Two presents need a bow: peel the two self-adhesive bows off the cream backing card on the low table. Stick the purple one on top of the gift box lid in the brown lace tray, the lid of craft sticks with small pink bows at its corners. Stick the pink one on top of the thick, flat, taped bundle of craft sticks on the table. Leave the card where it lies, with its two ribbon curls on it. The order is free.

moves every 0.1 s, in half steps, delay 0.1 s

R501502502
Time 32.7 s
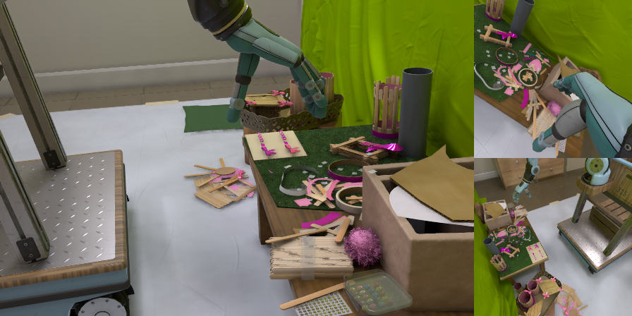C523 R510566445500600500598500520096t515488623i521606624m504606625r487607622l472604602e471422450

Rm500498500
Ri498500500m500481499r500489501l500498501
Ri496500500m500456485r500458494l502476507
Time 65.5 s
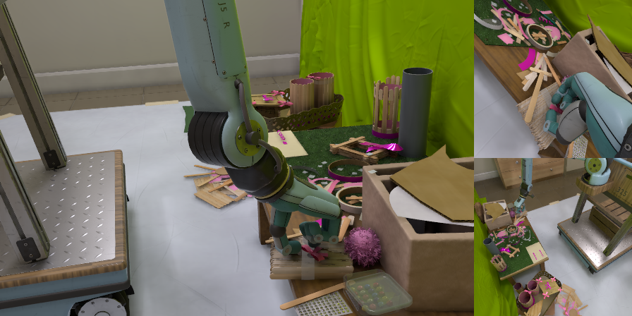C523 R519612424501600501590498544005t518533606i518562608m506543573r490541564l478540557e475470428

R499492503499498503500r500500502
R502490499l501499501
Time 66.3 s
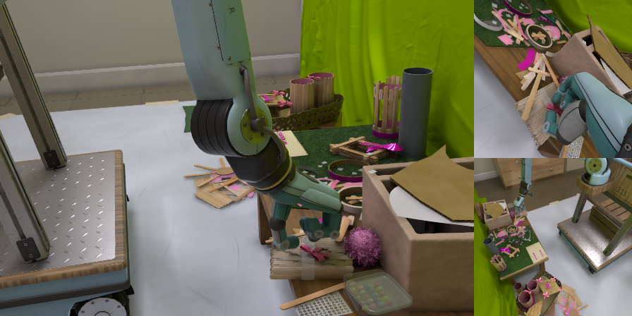C523 R519609423498600499589502545007t518531606i518563607m506544574r490540566l479539560e477467429

R499500485
R497502486499500503500
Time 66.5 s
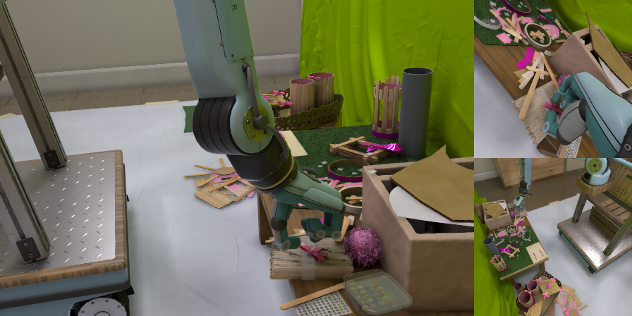C523 R519609421497600499589503545007t518531606i518563607m506544574r490540566l479539560e478467430

R497502486499500503500
R498502488499500503500
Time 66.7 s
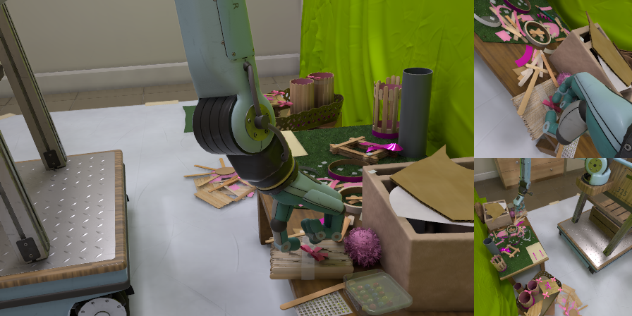C523 R518609420497600498589504545007t518531606i518563607m506544574r490540566l479539560e478467430

R498502490499500503500
R500502494
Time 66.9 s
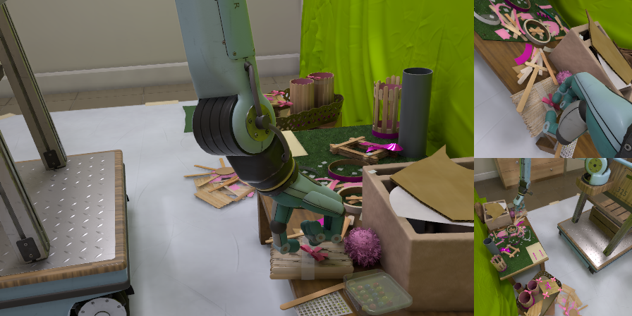C523 R518609419496600498589504545007t518531606i518563607m506544574r490540566l479539560e478467430

hold
hold
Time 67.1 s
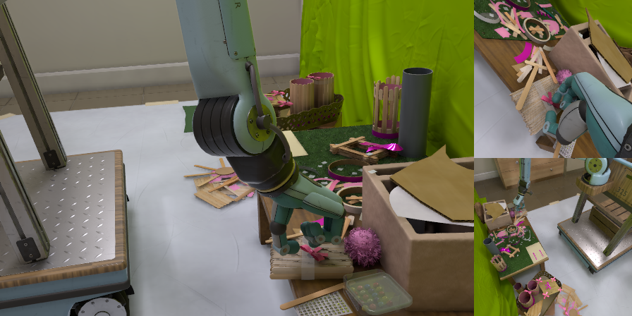C523 R518609418495600498589505545007t518531606i518563607m506544574r490540566l479539560e478467431

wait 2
R500506500
R500510500
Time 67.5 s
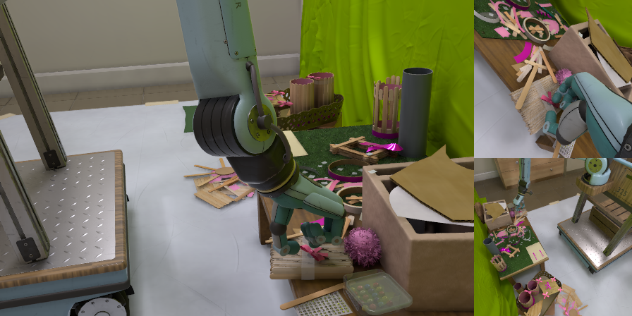C523 R518609418495600498589505545007t518531606i518563607m506544574r490540566l479539560e478467431

R500512500
R500512500
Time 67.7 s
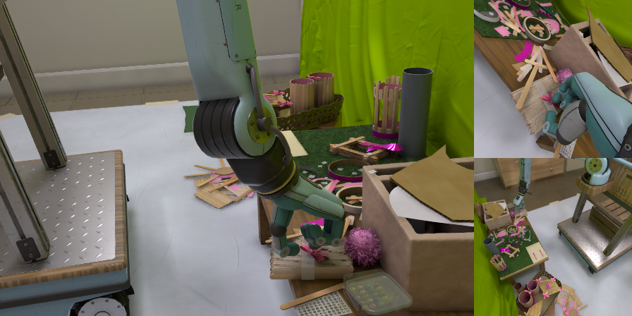C523 R518610418495600498589505545007t518531606i518563607m506544574r490540566l479539560e478468430

R500510500
R500508500
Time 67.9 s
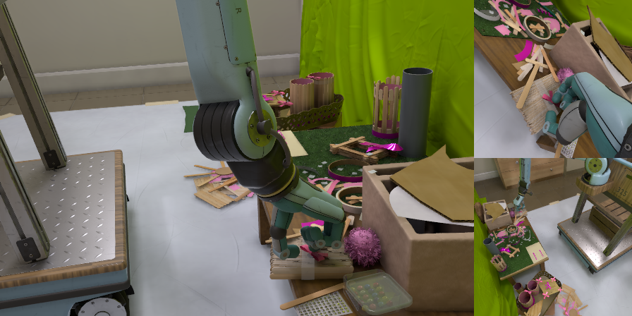C523 R518610418495600498589505545007t518531606i518563607m506544574r490540566l479539560e478469430

R500508500
R500508500
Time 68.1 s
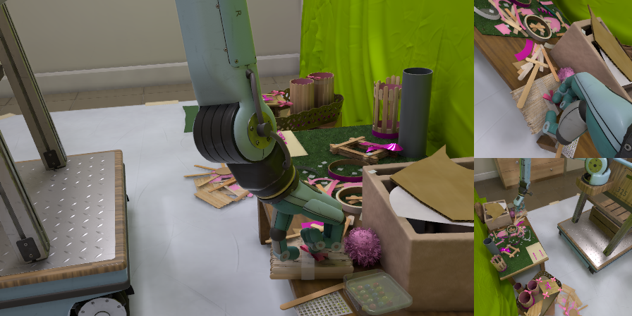C523 R518611418495600498589505545007t518531606i518563607m506544574r490540566l479539560e478469430

R500508500
R500508500
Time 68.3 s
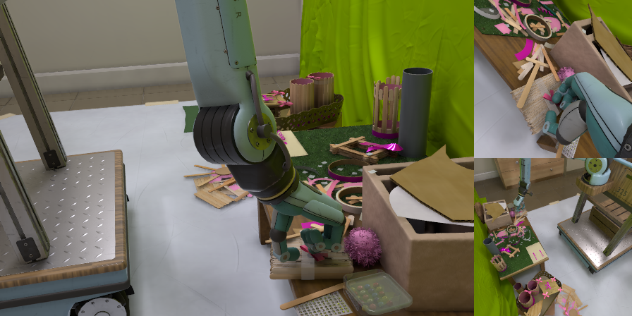C523 R518611418495600498589505545007t518531606i518563607m506544574r490540566l479539560e478470430

R500510500i499500501
R500502500i499501502
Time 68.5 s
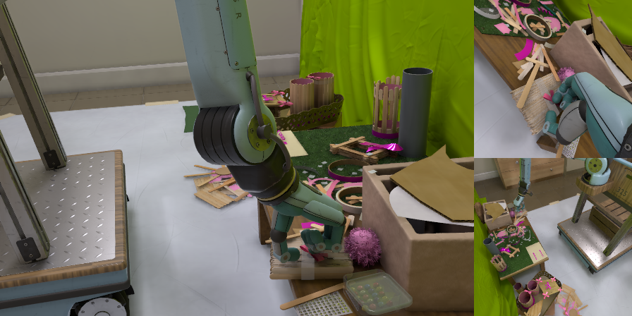C523 R518611418496600498589505545007t518531606i518563606m506544574r490540566l479539560e478470430

hold
hold
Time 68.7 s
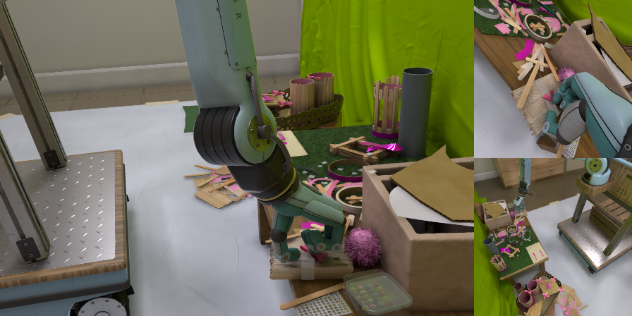C523 R518611418496600498589505545007t518531606i518562607m506544574r490540566l479539560e478470430

Ri499501502
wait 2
Ri499502501
hold
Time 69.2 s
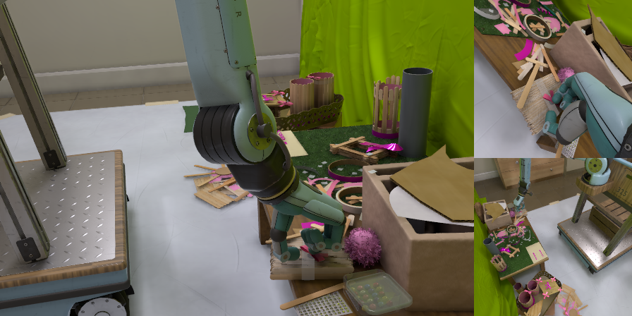C523 R518611418496600498589505545007t518531606i518562608m506544574r490540566l479539560e478470430

hold
hold
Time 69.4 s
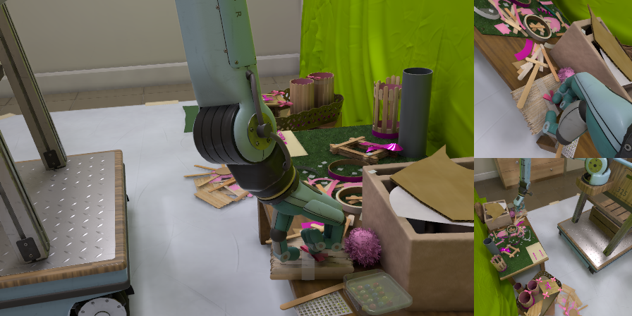C523 R518611418496600498589505545007t518531606i518563608m506544574r490540566l479539560e478470430

R500502500
R500498500
R501490502
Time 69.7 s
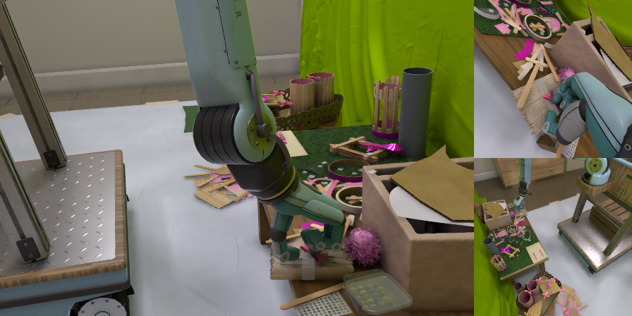C523 R518611418495600498589505545007t518531606i518563608m506544574r490540566l479539560e478470430

R501484502
R501486502i500499500
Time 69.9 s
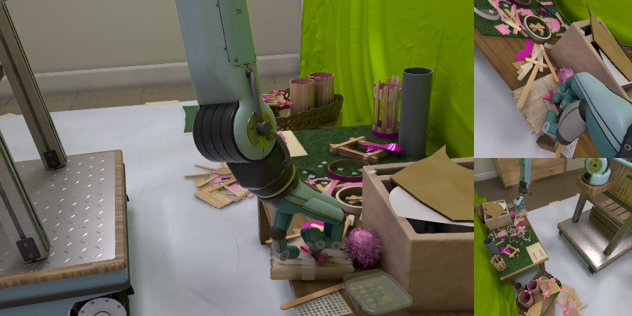C523 R518610418495600498589505545008t518531606i517564609m506544574r490540566l479539560e478469430

R500492500i500499499
hold
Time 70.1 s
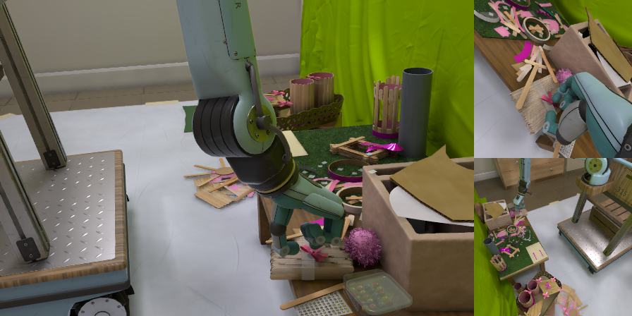C523 R518609418495600498589505545008t518531606i517564609m506544574r490540566l479539560e478467431

hold
hold
R501488502
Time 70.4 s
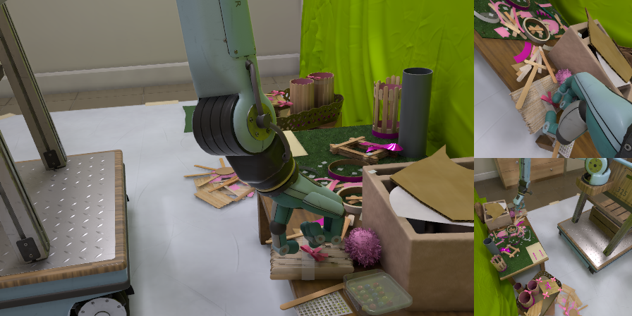C523 R518608418495600498589505545008t518531606i518563608m506544574r490540566l479539560e478467431

R500472500t500498500i500502500
R497450499t499494501i499505500
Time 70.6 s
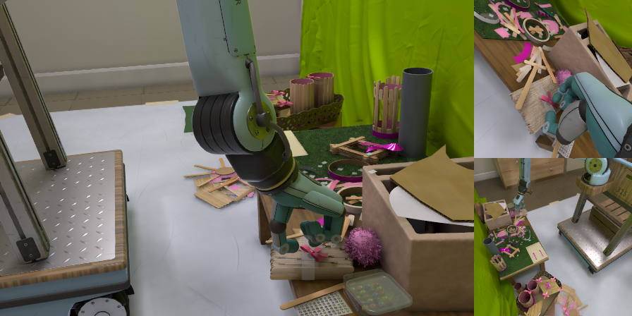C523 R518607418495600498589505545008t518531606i518564608m506544574r490540566l479539560e478467431

R491434499t499491501i499508500
R475418496t499491500i499509500
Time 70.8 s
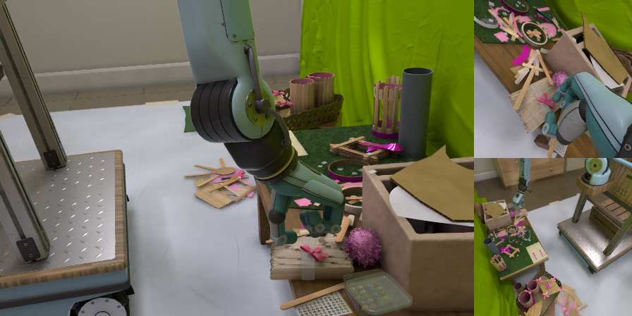C523 R518603418495600498589505545013t517528607i517567608m506544574r490540566l479539560e478463432

R461408493t499493500e469408509
R452412490t500496499e462412505
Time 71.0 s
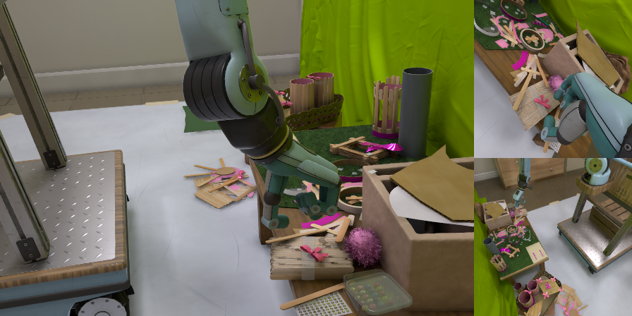C523 R515596417496600498589505545021t517522607i517572608m506544574r490540566l479539560e477457433

R452426490
R457446492
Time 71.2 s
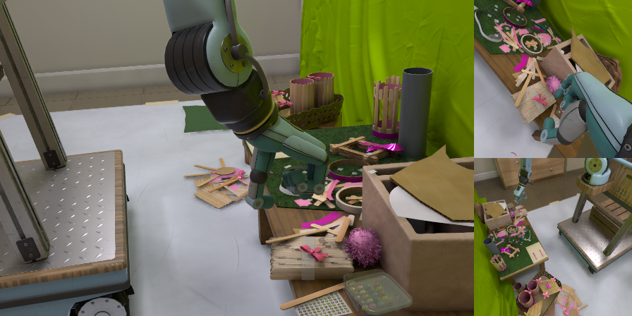C523 R511588416496600497589505545025t517519607i516574608m506544574r490540566l479539560e474449433

R468462494
R482478496
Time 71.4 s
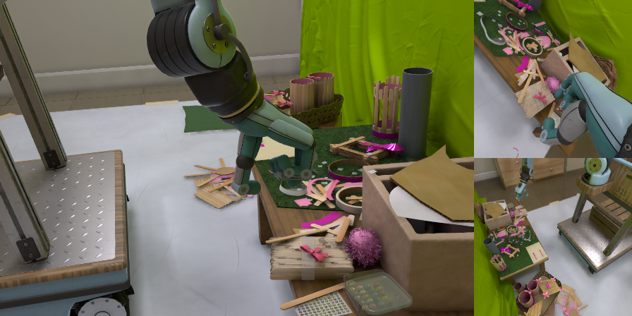C523 R507583416496600498589505545025t517519606i516574608m506544574r490540566l479539560e471444434

R491490499
hold
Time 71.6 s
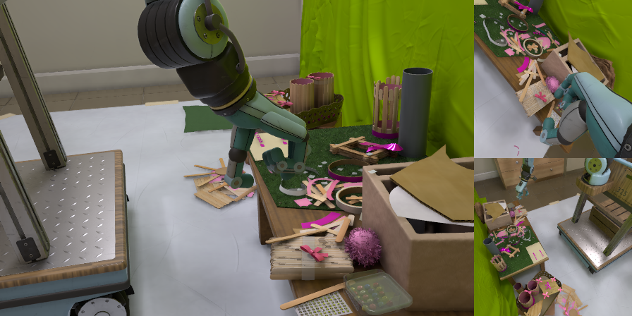C523 R506581415495600498589505545025t517519606i516574608m506544574r490540566l479539560e470441434

hold
hold
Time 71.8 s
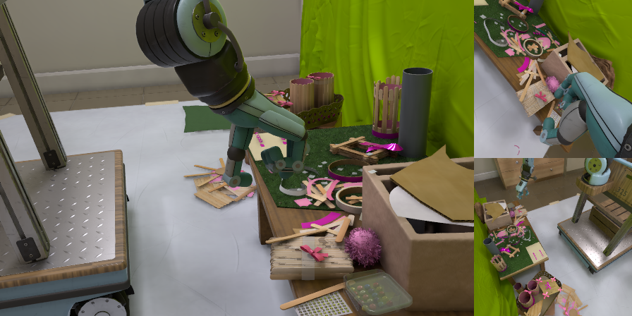C523 R506581416495600498589505545025t517519606i516574608m506544574r490540566l479539560e470441434

hold
hold
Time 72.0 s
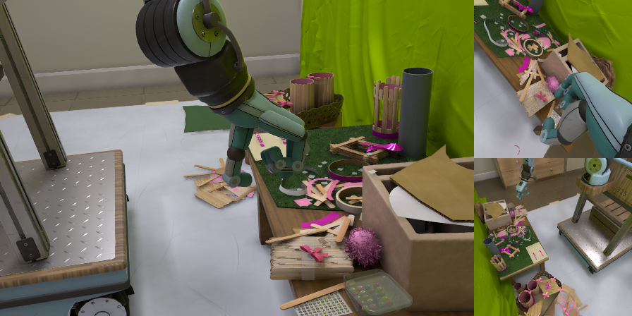C523 R506581415495600498589505545025t517519606i516574608m506544574r490540566l479539560e470441434

hold
hold
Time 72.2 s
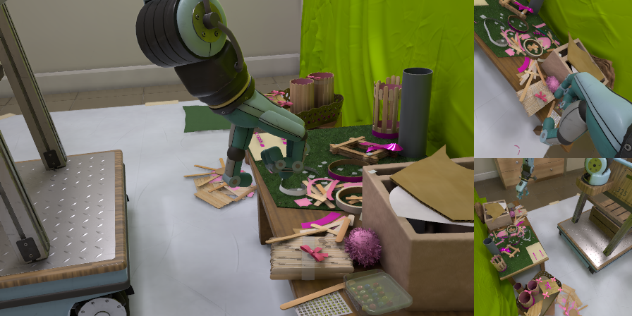C523 R506581415495600498589505545025t517519606i516574608m506544574r490540566l479539560e470441434

hold
hold
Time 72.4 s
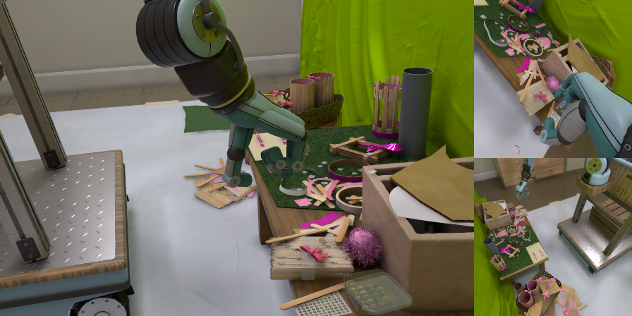C523 R506581415495600498589505545025t517519606i516574608m506544574r490540566l479539560e470441434

done
